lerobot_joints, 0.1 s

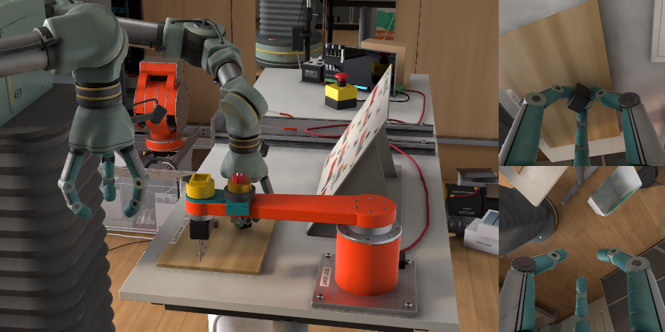R joints 132 72 -121 116 -113 114 -101, 387 -399 272, 0 0 -100, 24 -97 0, 54, tips 0 -35 147, 30 17 146, -31 17 146. L joints 82 15 -100 83 -124 92 52, 522 42 43, 0 0 -100, 98 18 0, 29, tips 0 21 146, 20 -11 146, -20 -11 146. Torso joints 368. Base. Camera 712 -1335 723, -12 92 -38, 99 13 -1
{"right_j1.pos": 131.9, "right_j2.pos": 71.9, "right_j3.pos": -120.7, "right_j4.pos": 115.7, "right_j5.pos": -113.0, "right_j6.pos": 114.4, "right_j7.pos": -100.7, "right_grip.pos": 38, "right_thumb_x.pos": 0.0, "right_thumb_y.pos": -34.7, "right_thumb_z.pos": 146.6, "right_index_x.pos": 30.3, "right_index_y.pos": 17.4, "right_index_z.pos": 146.4, "right_middle_x.pos": -30.5, "right_middle_y.pos": 17.2, "right_middle_z.pos": 146.3, "left_j1.pos": 81.7, "left_j2.pos": 15.4, "left_j3.pos": -100.0, "left_j4.pos": 83.3, "left_j5.pos": -124.2, "left_j6.pos": 92.0, "left_j7.pos": 52.3, "left_grip.pos": 20, "left_thumb_x.pos": 0.0, "left_thumb_y.pos": 21.4, "left_thumb_z.pos": 146.1, "left_index_x.pos": 20.1, "left_index_y.pos": -11.3, "left_index_z.pos": 146.0, "left_middle_x.pos": -19.7, "left_middle_y.pos": -11.5, "left_middle_z.pos": 146.0, "t1.pos": 368.2, "forward.pos": 0.0, "left.pos": 0.0, "turn_left.pos": 0.0}

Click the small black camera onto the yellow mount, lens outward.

{"right_j1.pos": 131.9, "right_j2.pos": 71.9, "right_j3.pos": -120.7, "right_j4.pos": 115.7, "right_j5.pos": -113.0, "right_j6.pos": 114.4, "right_j7.pos": -100.7, "right_grip.pos": 38, "right_thumb_x.pos": 0.0, "right_thumb_y.pos": -35.2, "right_thumb_z.pos": 146.6, "right_index_x.pos": 30.1, "right_index_y.pos": 17.4, "right_index_z.pos": 146.4, "right_middle_x.pos": -30.7, "right_middle_y.pos": 17.2, "right_middle_z.pos": 146.2, "left_j1.pos": 84.0, "left_j2.pos": 15.9, "left_j3.pos": -99.5, "left_j4.pos": 84.9, "left_j5.pos": -123.1, "left_j6.pos": 93.9, "left_j7.pos": 52.1, "left_grip.pos": 10, "left_thumb_x.pos": 0.0, "left_thumb_y.pos": 16.4, "left_thumb_z.pos": 144.1, "left_index_x.pos": 12.7, "left_index_y.pos": -7.4, "left_index_z.pos": 143.0, "left_middle_x.pos": -12.2, "left_middle_y.pos": -7.4, "left_middle_z.pos": 142.8, "t1.pos": 368.3, "forward.pos": 0.0, "left.pos": 0.0, "turn_left.pos": 0.0}
